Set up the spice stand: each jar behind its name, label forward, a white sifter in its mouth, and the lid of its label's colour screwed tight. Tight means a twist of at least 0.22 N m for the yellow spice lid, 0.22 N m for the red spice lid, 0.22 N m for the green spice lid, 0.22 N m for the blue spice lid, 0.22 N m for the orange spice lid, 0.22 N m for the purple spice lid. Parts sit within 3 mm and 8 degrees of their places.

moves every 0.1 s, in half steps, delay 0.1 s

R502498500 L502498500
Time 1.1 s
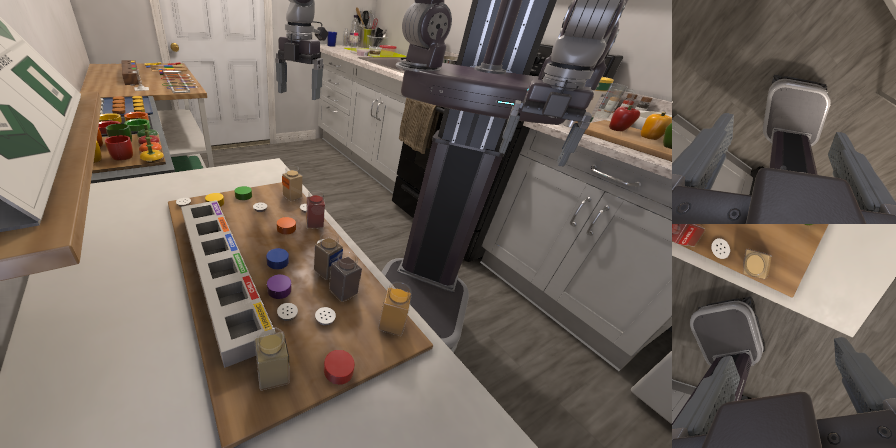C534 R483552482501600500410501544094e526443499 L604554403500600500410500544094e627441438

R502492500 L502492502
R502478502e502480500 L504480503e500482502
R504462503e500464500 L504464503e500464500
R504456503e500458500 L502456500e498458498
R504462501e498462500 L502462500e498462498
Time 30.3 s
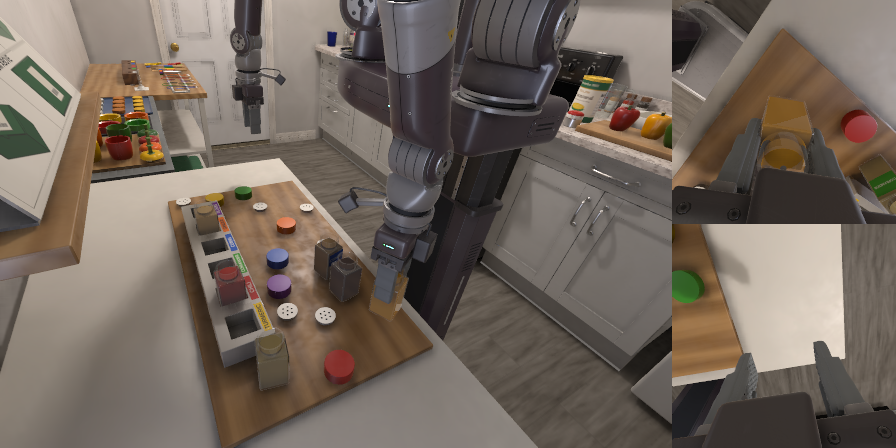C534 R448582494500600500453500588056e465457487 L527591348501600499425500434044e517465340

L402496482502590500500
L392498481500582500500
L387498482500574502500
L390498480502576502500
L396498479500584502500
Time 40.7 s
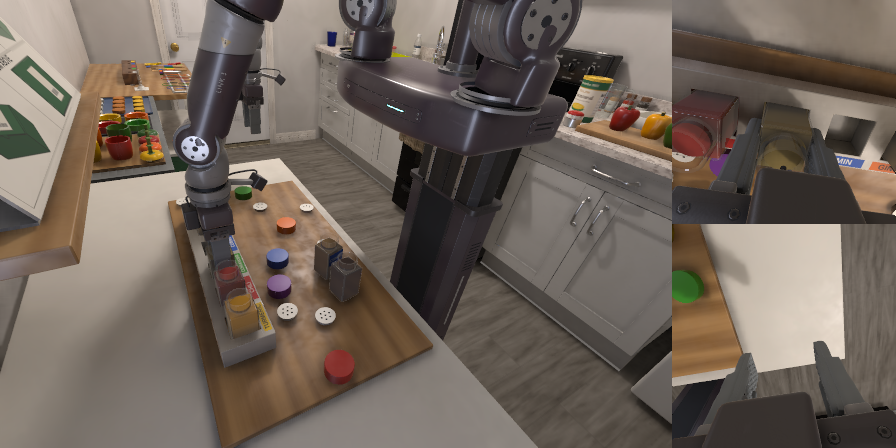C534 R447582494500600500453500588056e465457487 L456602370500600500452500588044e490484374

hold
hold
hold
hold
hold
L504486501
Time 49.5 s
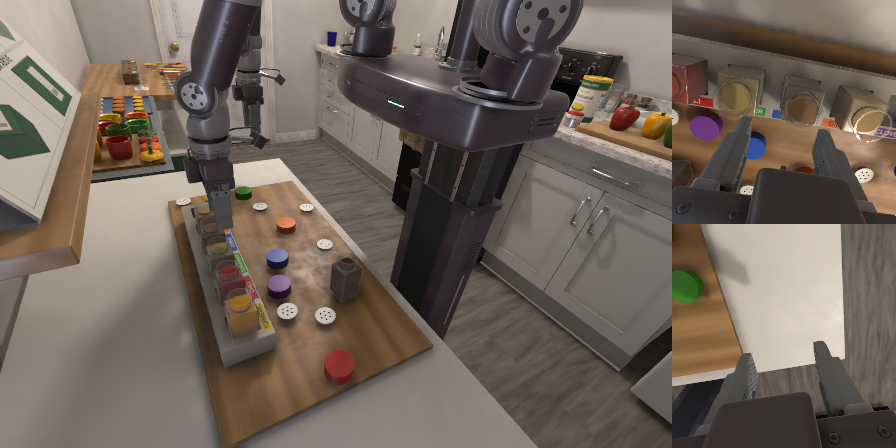C534 R447582494500600500453500588056e465457487 L459588382500600500453500588061e494468382

L618498468
L620500468500496498500
L618500468500494498500
L618500466500490498500
L618500468500486498500
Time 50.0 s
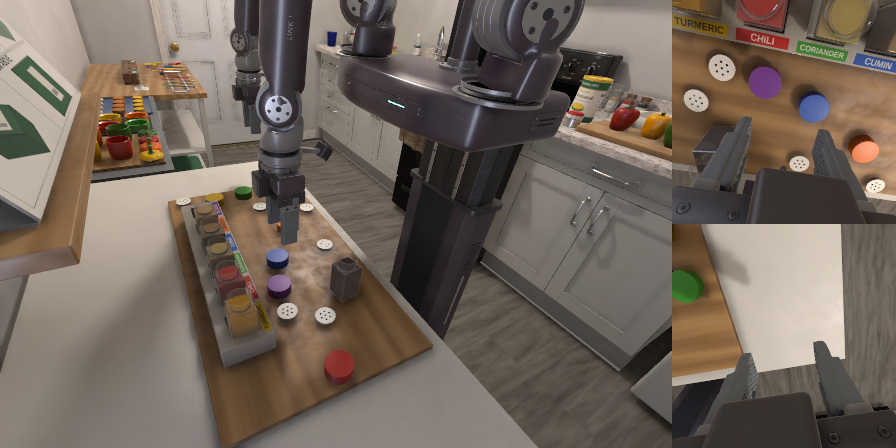C534 R447582494500600500453500588056e465457488 L491588374500600500451500587061e502461374

L611500469500484500500
L599502472498484500500
L569508482498488498500
L538512491500494498500
L517510496
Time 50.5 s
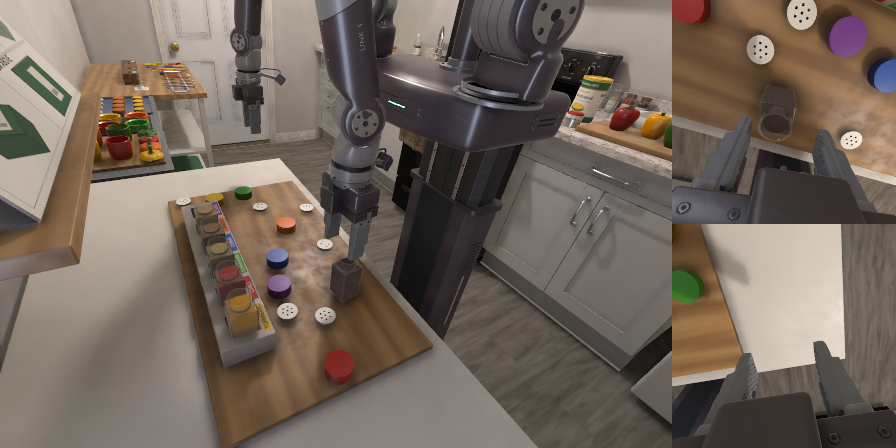C534 R448582494500600500453500588056e465457488 L515589368500600500440500580061e506463365

hold
hold
L502498498
L502502498
L502516498
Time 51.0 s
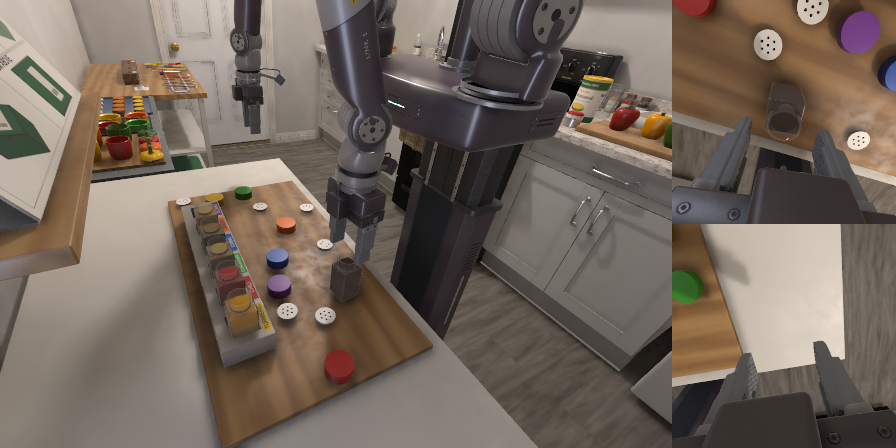C534 R447582494500600500453500588056e465457488 L516590368501600500440500580061e505464365

L502532498
L502546498500498500500
L502550500
L504544501
L502532498
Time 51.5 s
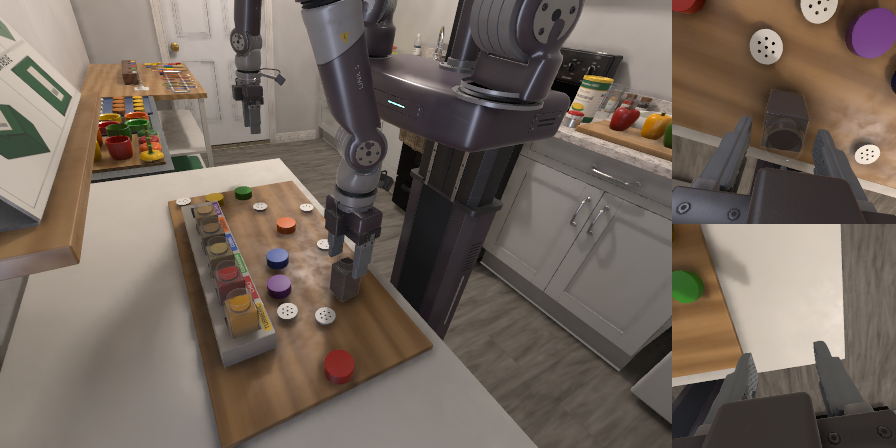C534 R447582494500600500453500588056e465457488 L516601368501600500439500579061e502476364

L502520498
L504508501
hold
hold
L502500498500500502477
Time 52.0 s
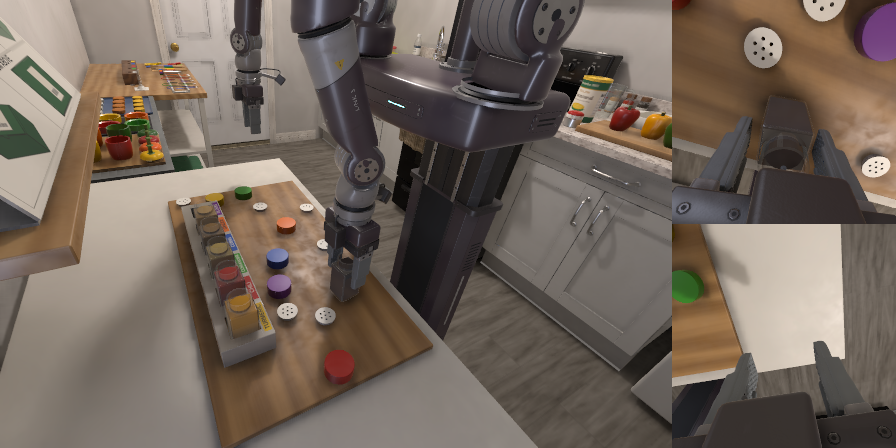C534 R447582494500600500453500588056e465457488 L516605368501600500439500579061e501479364

Le484506498
hold
Le488502500
hold
L502498500500500500492
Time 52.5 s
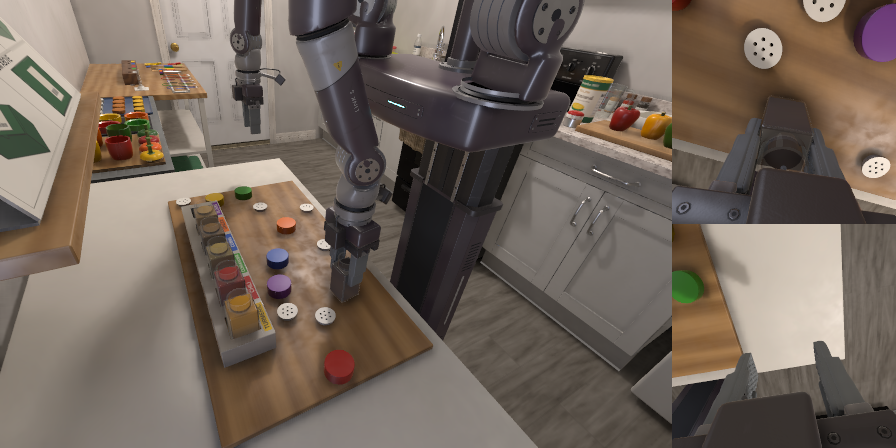C534 R447582494500600500453500588056e465457488 L516605367500600500439500579044e499480363

hold
hold
hold
L502490498
L498474502500502500500
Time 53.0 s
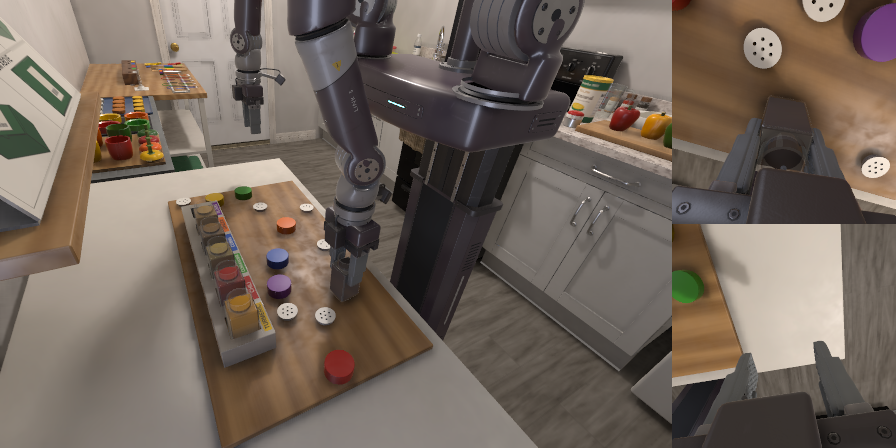C534 R447582494500600500453500588056e465457488 L516604368500600500439500579044e500479364

L482446512500506500500
L462418525500512500500
L434402541500520500500
L412400552500526500500
L414426552502522500500
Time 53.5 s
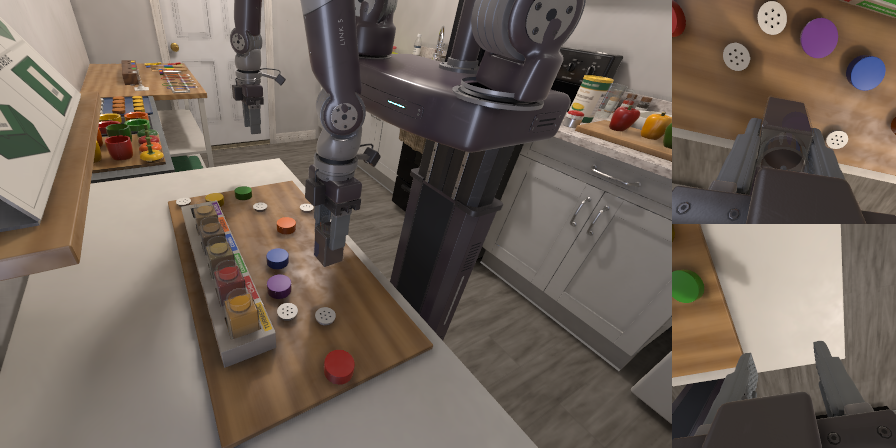C534 R448582495500600500453500588056e465457488 L499581377500600499453501588044e504456377

L421454547502516500500
L419470545500514500500
L410482552500510500500
L403494559502506500500
L398498562502502502500
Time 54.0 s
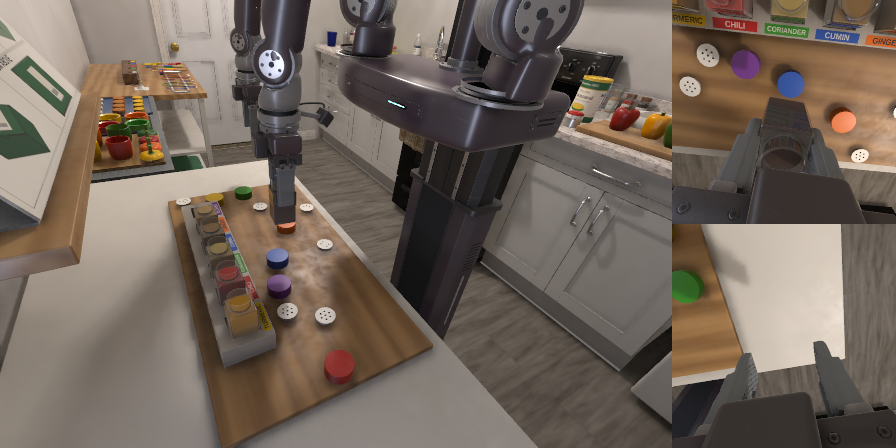C534 R447582494500600500453500588056e465457487 L477576390501600499461501592044e502453388

L396498562
L396498562502496502500
L396498562502494502500
L398498562502492502500
L399504560502492502500
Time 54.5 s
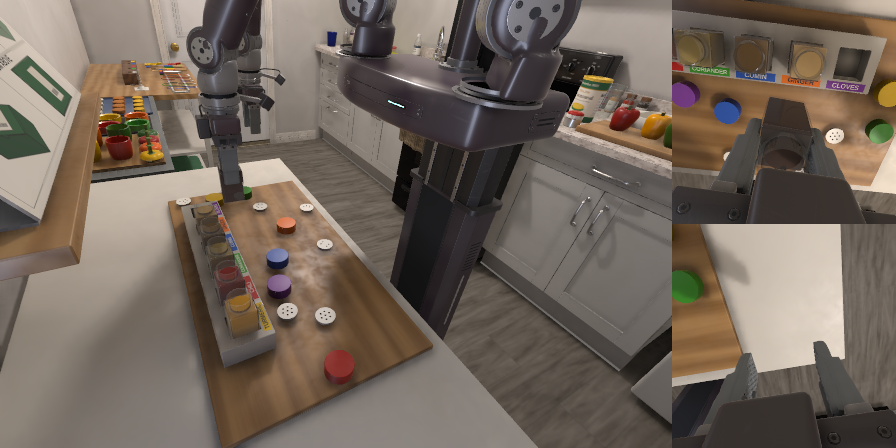C534 R447582494500600500453500588056e465457487 L449576407501600499457501590044e494467397

L405518557500492502500
L421536547499492504500
L449558529501494504500
L478568513
L493552503
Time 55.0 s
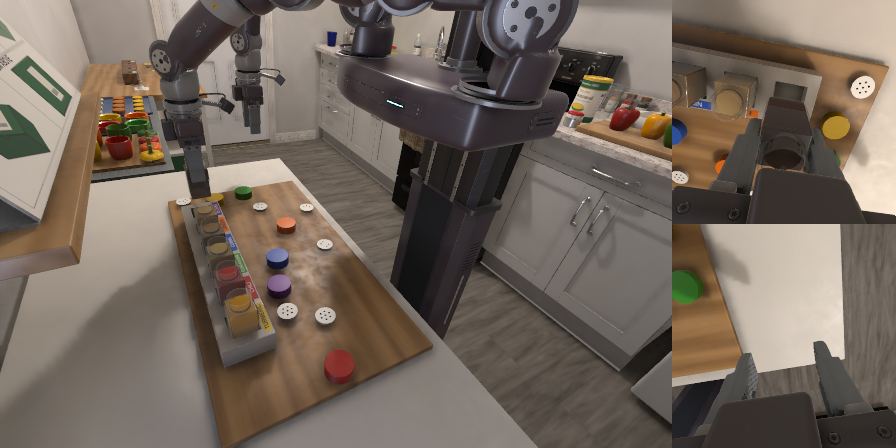C534 R447582494500600500453500588056e465457487 L431587417501600499452501588044e489494402

L500530500
hold
hold
hold
hold
L504510499
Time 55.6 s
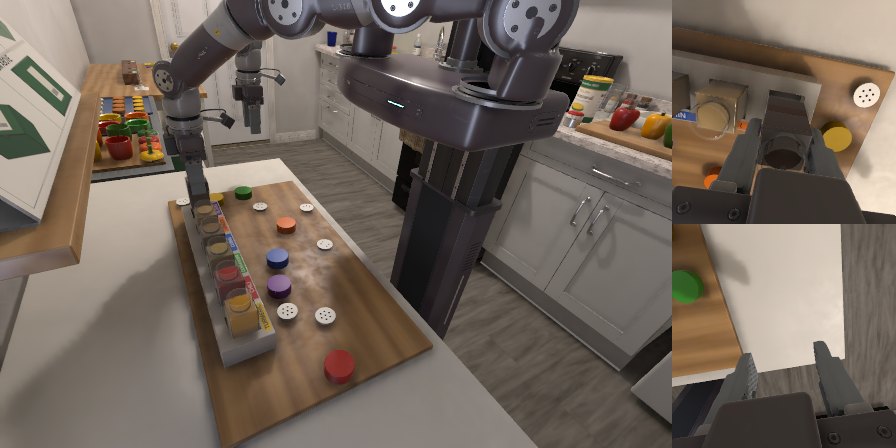C534 R447582494500600500453500588056e465457487 L430591417500600500452501588044e489499402

L504524499
L504534499
L504536499
L504530499
L504522499
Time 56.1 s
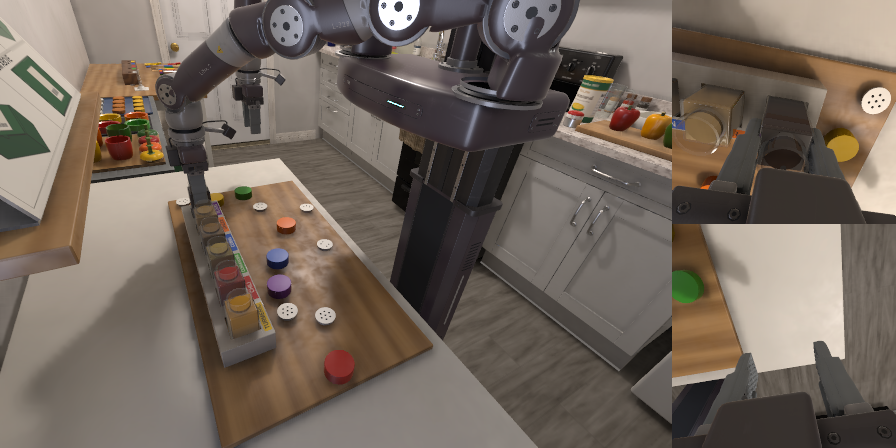C534 R447582494500600500453500588056e465457487 L431599417501600499452501588044e490509402

L504512499
L504504499
hold
hold
hold
hold
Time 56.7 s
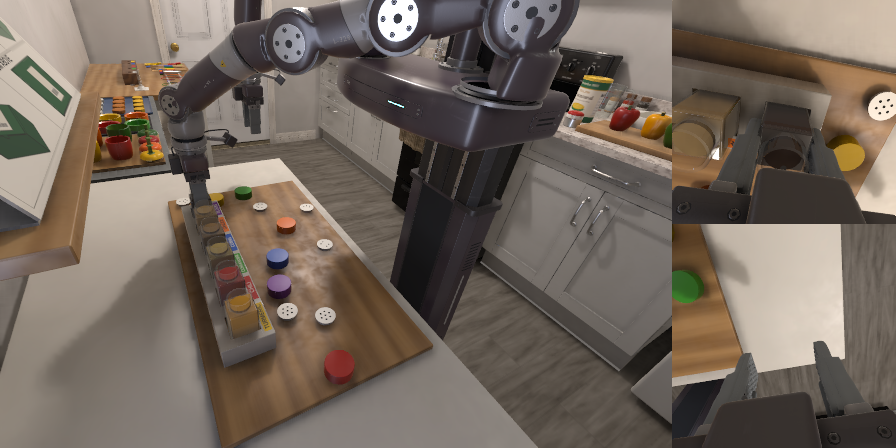C534 R447582494500600500453500588056e465457487 L431602417500600500452500588044e490511402

L504498499500500500513
hold
hold
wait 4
L502484498
L500468500500500500497
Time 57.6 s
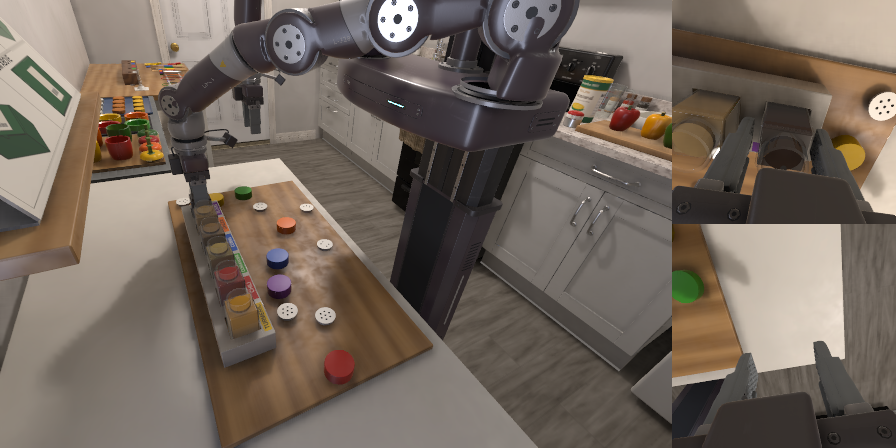C534 R447582494500600500453500588056e465457487 L431602417500600500452501588057e490510402

L502446500
L508430497e492410503
L529442494
L554468488
L585486482500498500500
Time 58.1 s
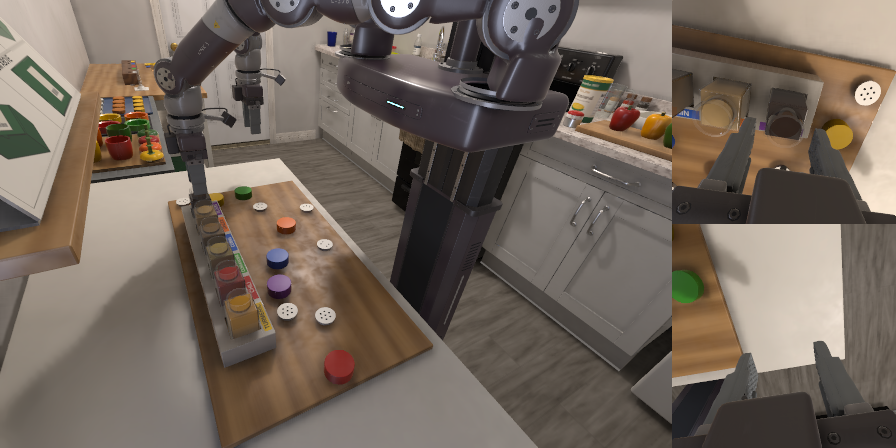C534 R447582494500600500453500588056e465457487 L434589416500600500452500588054e489487402

L613494476
L625498473500498498500
L627498474
L627500474
L629504472
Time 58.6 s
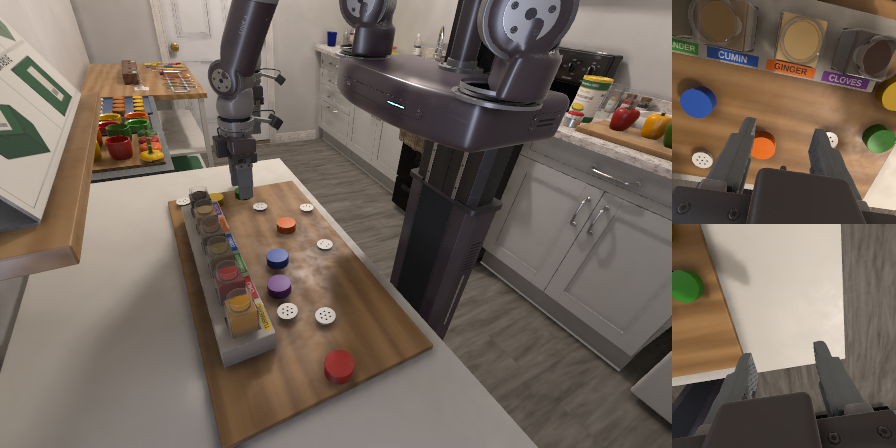C534 R447582494500600500453500588056e465457487 L468588409500600500451500587054e496466402

L627522474
L625544473
L619568474
L608578477500502500500
L577560483
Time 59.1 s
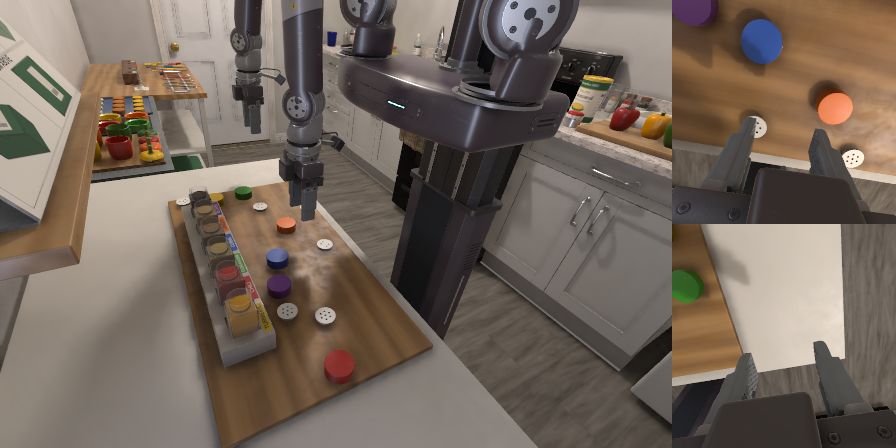C534 R447582494500600500453500588056e465457487 L500602403500600500452500588054e497475405

L544532490500502500500
L519512497
L506504499
hold
hold
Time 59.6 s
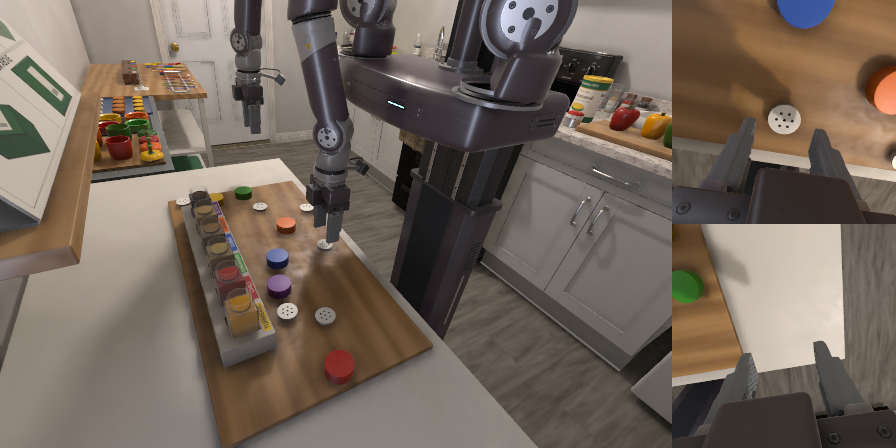C534 R447582494500600500453500588056e465457487 L505607402500600500452500588054e496480406

L502512498
L500528500
L500534500
L502534500
L502522498
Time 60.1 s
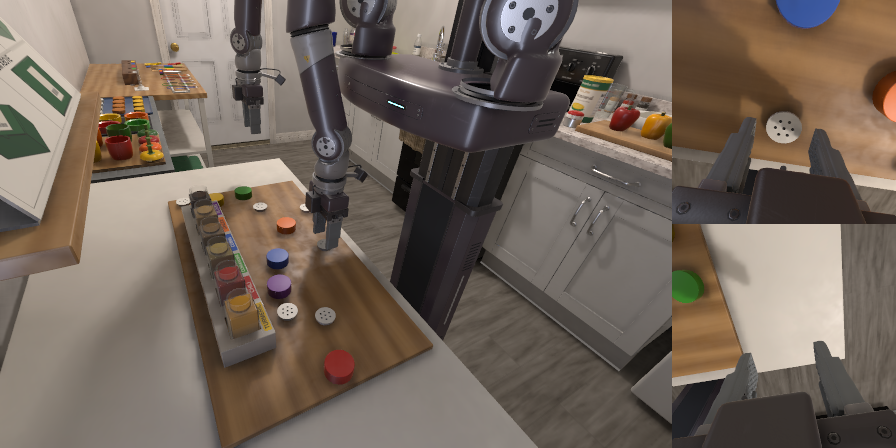C534 R447582494500600500453500588056e465457487 L505613402500600500452500588054e495487406

L502510498500500500500
hold
hold
L502498500500500500479
hold
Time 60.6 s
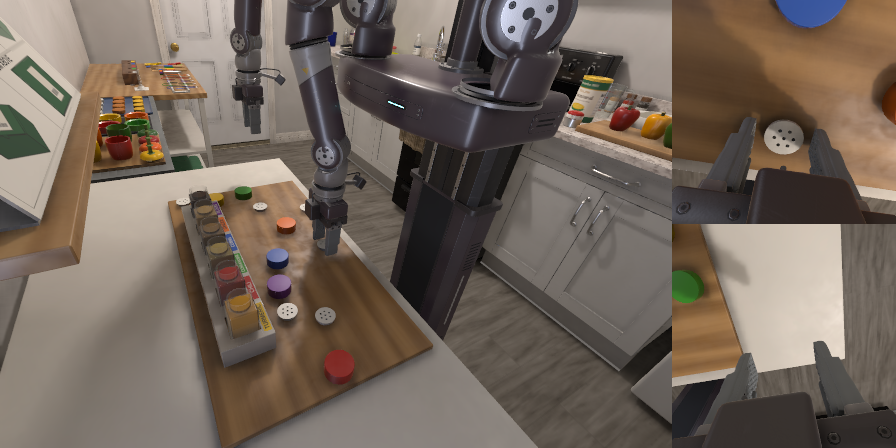C534 R447582494500600500453500588056e465457487 L505615402500600500452501588054e495489406

hold
hold
hold
L504498499500500500495
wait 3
L500490498
L499476496
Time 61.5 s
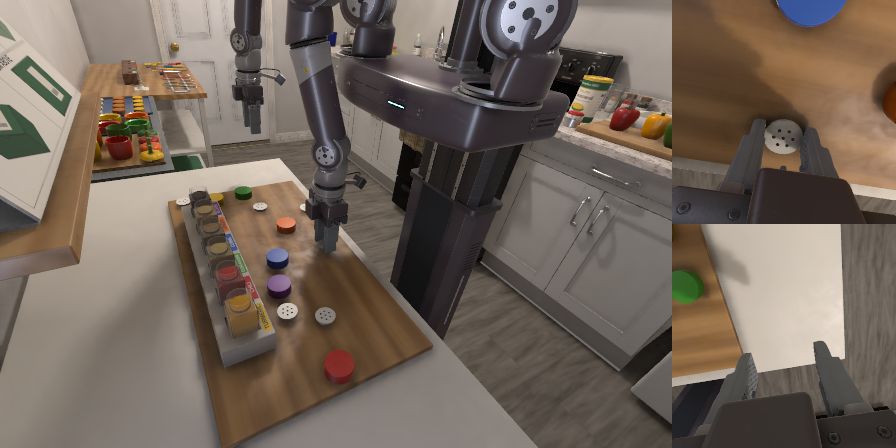C534 R447582494500600500453500588056e465457487 L505615402501600500452501588036e495488406

L484450488500494500500
L465424475500490500500
L437404457500484500500
L415398444500482500500
L404404436500486500500
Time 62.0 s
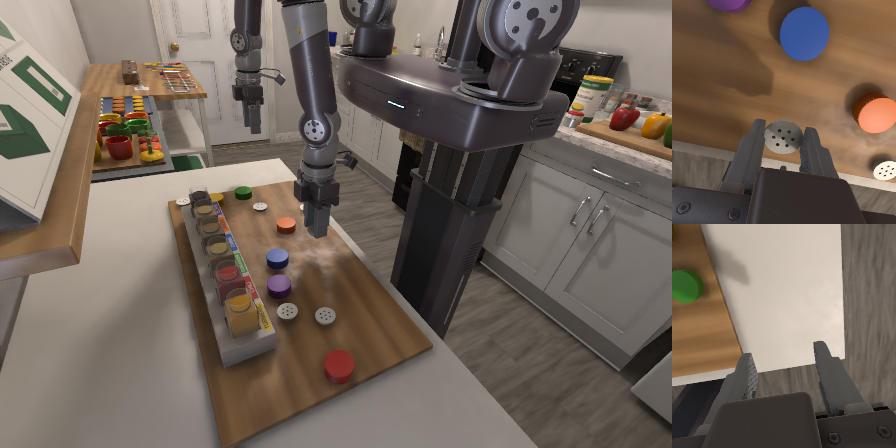C534 R447582494500600500453500588056e465457487 L492593393500600500443500582036e496466392

L400420433
L398446433500504500500
L400474433498512500500
L406490436498516500500
L417496444498516502500
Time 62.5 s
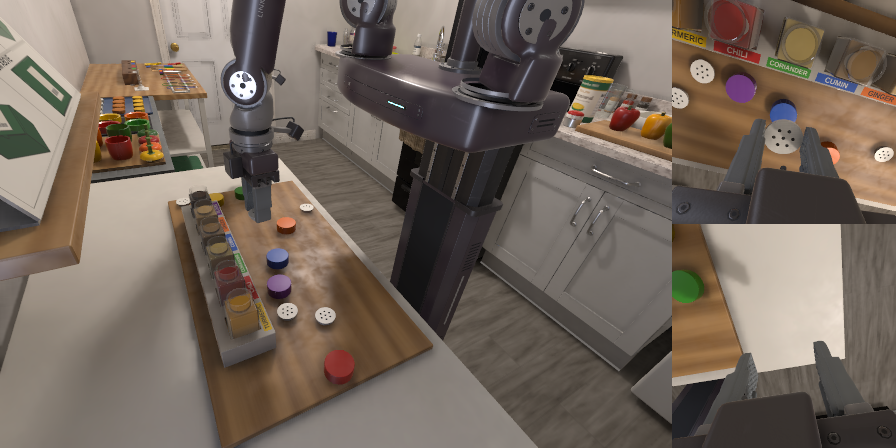C534 R447582494500600500453500588056e465457487 L465581375502600501447500585036e495461377

L443498460500512502500
L469498477500506502500
R504498501 L489498492
hold
hold
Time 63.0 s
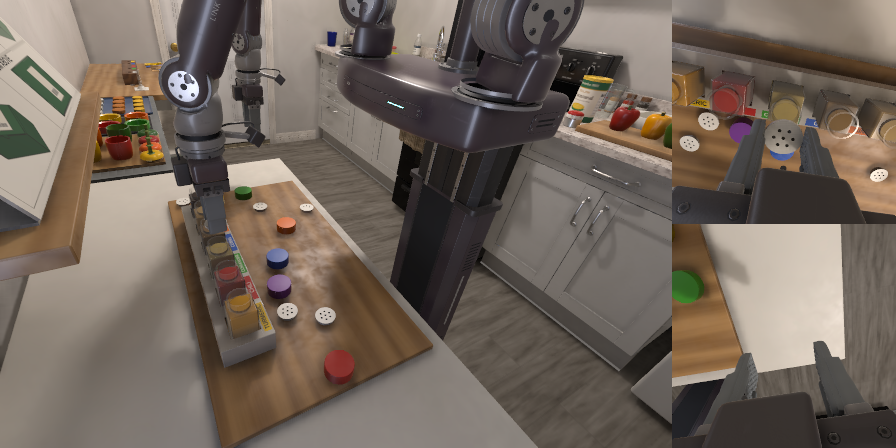C534 R448582494500600500453500588056e465457488 L456581370501600500452500588036e494465374

L502500498
hold
hold
L500516498
L500532500
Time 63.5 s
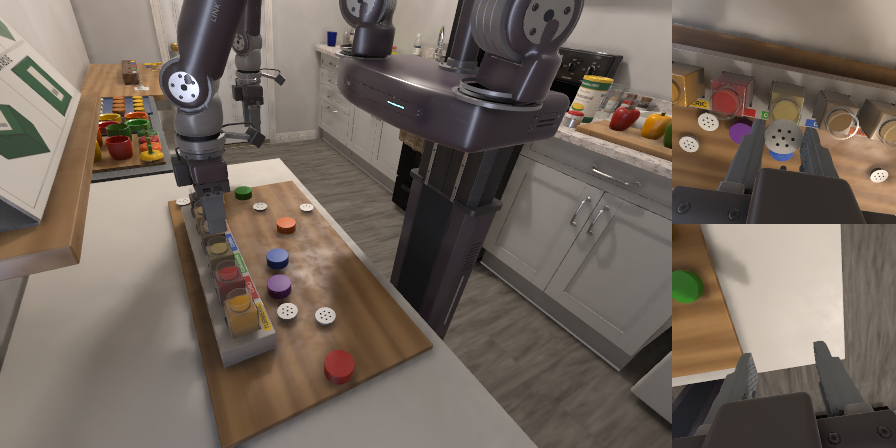C534 R447582494500600500453500588056e465457488 L456582370501600500452500588036e493466374

L500540500
L500538498
L502526498
L504512499
hold
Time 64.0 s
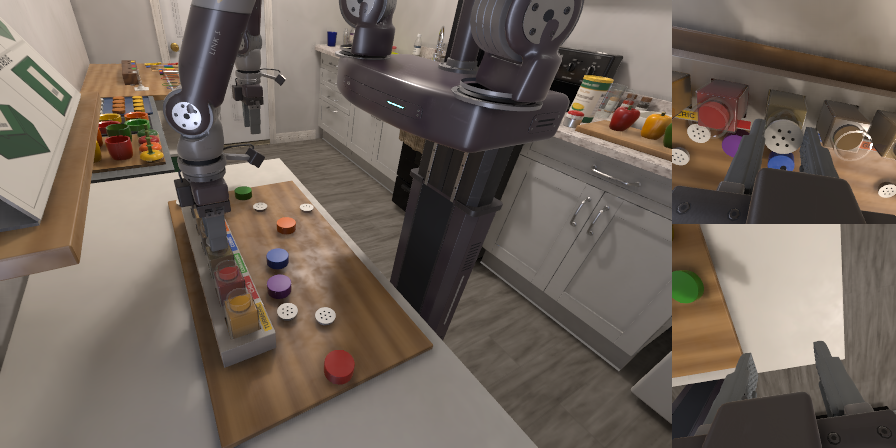C534 R447582494500600500453500588056e465457488 L456591370501600500452500588036e491473374

hold
hold
L502500500500502500511
hold
hold
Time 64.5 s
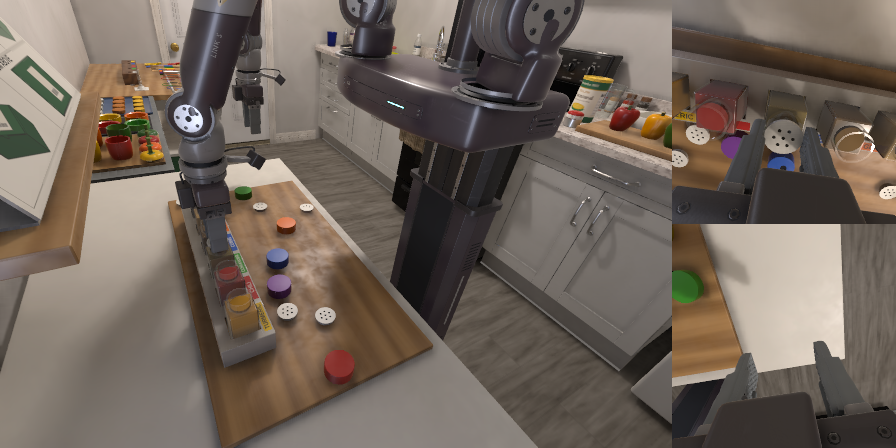C534 R447582494500600500453500588056e465457488 L456592370501600500453500588047e491474374

L502498498
hold
hold
L504486499500500502506
L508476497
L524476489500500500500
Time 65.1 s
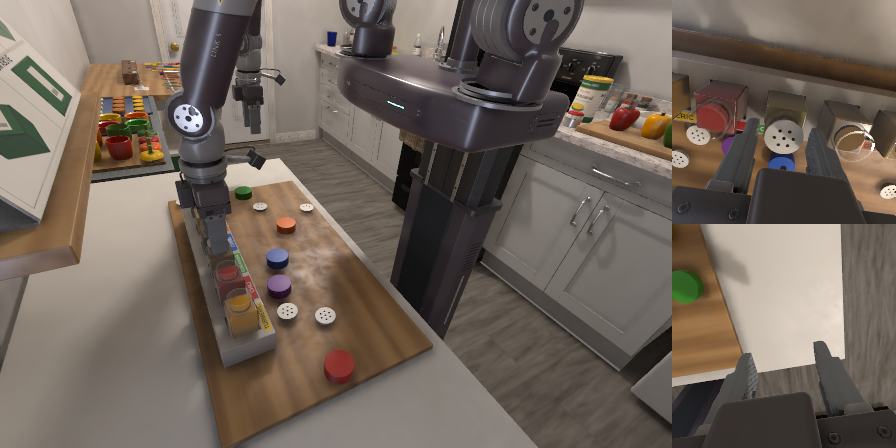C534 R447582494500600500453500588056e465457488 L456590369500600500453500588053e491471373

L544486476500502498500
L570496461500504500500
L592508450
L601532444
L599556445
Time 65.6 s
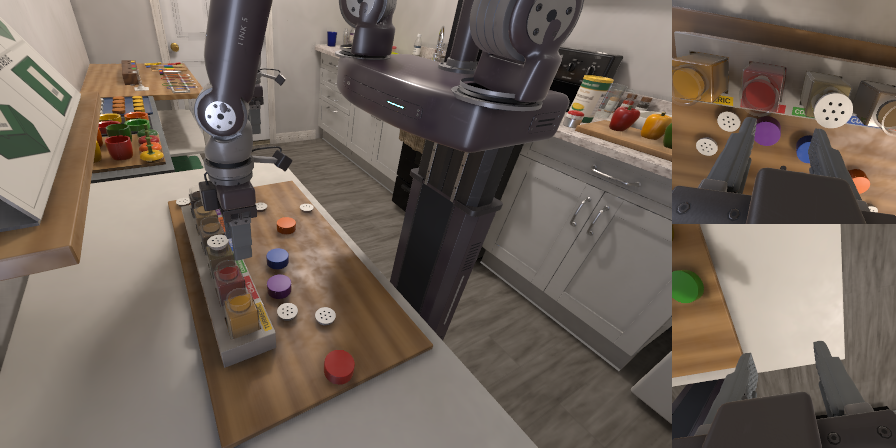C534 R447582494500600500453500588056e465457488 L473589360500600500455500589053e496466364

L583570455500498498500
L563572467500496500500
L537554481500496500500
L515528494
L504510499
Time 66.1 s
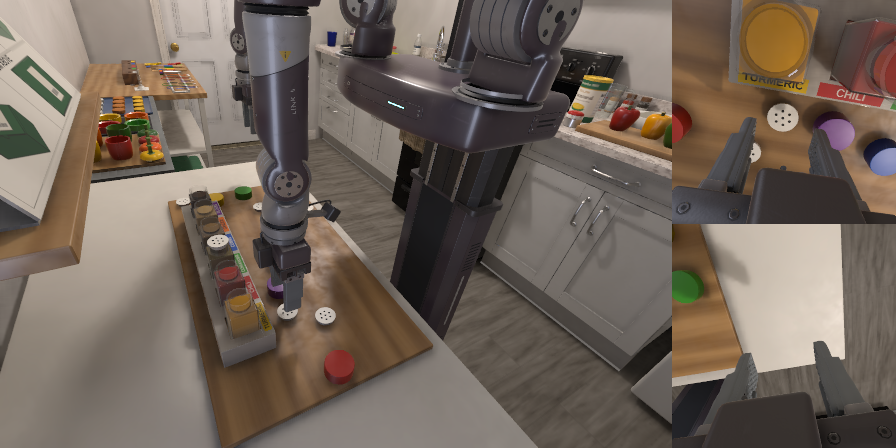C534 R447582494500600500453500588056e465457488 L490606351501600500453500588053e496479354

L502502500
Le515502506
Le515502506
Le512502504
hold
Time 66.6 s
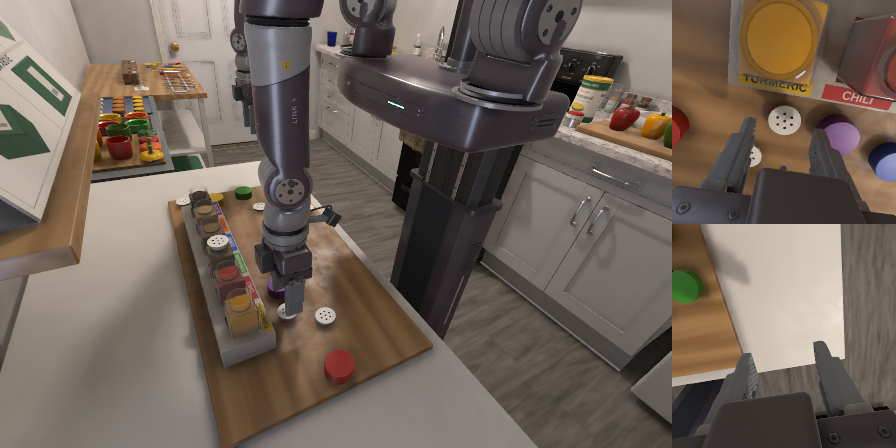C534 R447582494500600500453500588056e465457488 L490606351501600500453500588053e497479354

hold
L502514500
L502530500
L504536501
L502532500
L502522500
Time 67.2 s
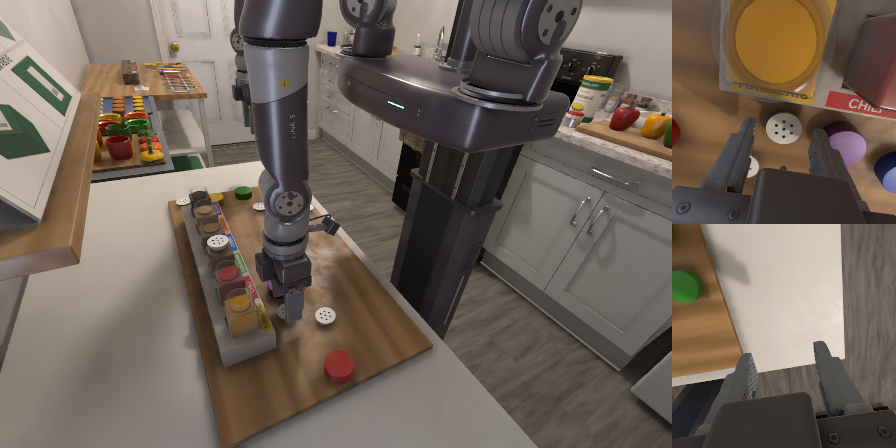C534 R447582494500600500453500588056e465457488 L490613352501600500453500588053e495486354

L502510500
hold
L502498498
L502498498500500500479
hold
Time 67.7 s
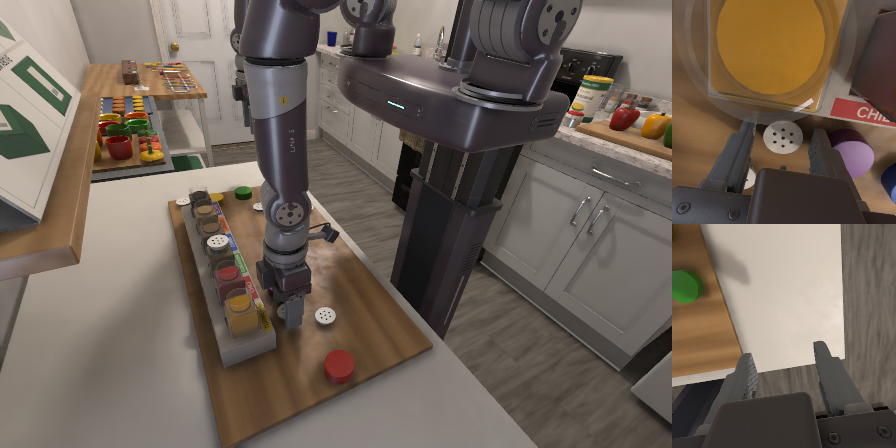C534 R447582494500600500453500588056e465457488 L490615352501600500453500588049e495488354

hold
hold
L502500498500500502496
hold
L502500500500500500500
hold
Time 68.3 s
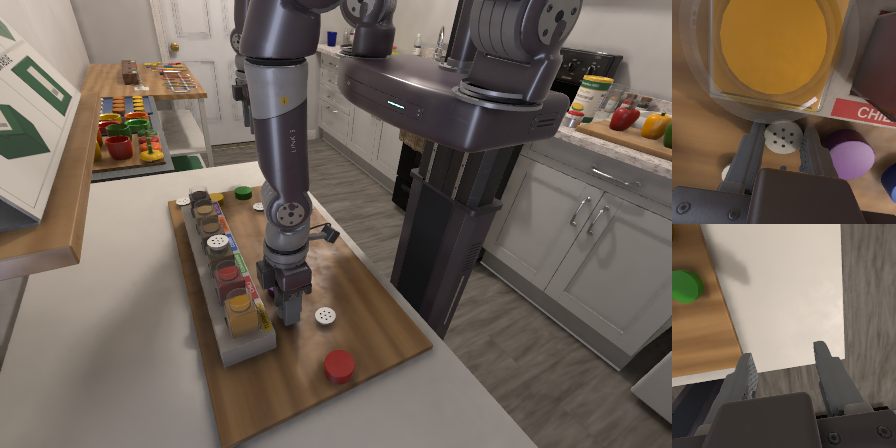C534 R447582494500600500453500588056e465457488 L490615352500600500453500588036e495488354

hold
L504488499
L502472498
L500442500
L494412501e521418511
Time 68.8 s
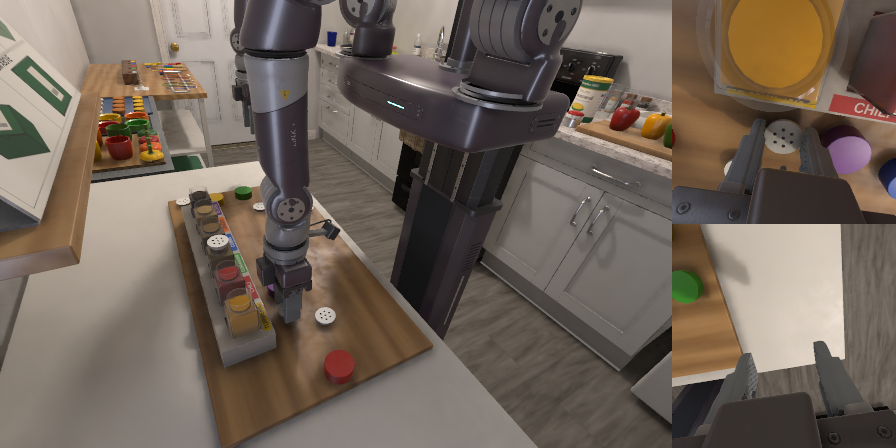C534 R447582494500600500453500588056e465457488 L490611352500600500453500588036e496481355

L469394504e525406524
L439390505500502498500
L410408507
L396430509500500500500
L420460507
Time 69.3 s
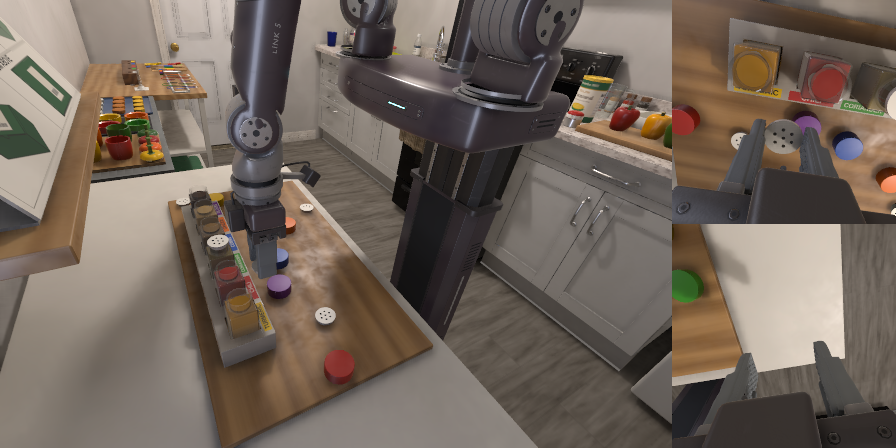C534 R448582495500600500453500588056e465457488 L474585353501600500453501588036e499463362

L455484504
L484494500
hold
L502498498
L502500500
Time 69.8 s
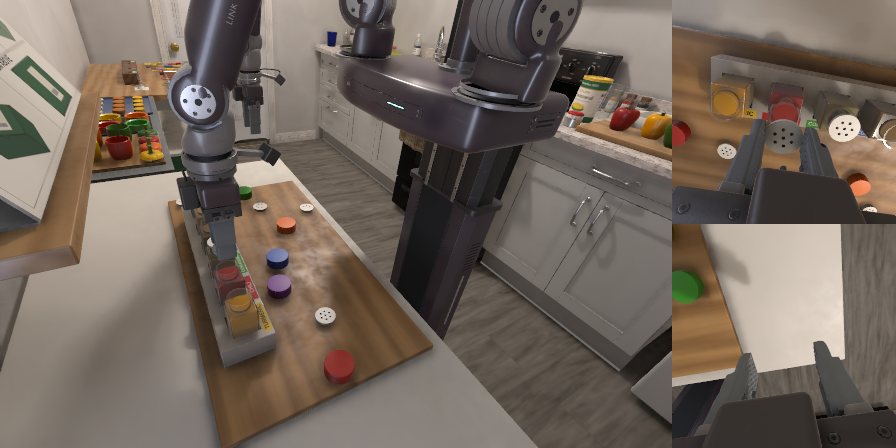C534 R448582494500600500453500588056e465457488 L465581354500600500453500588036e498463363

hold
hold
L502516498
L502534498
L500540498
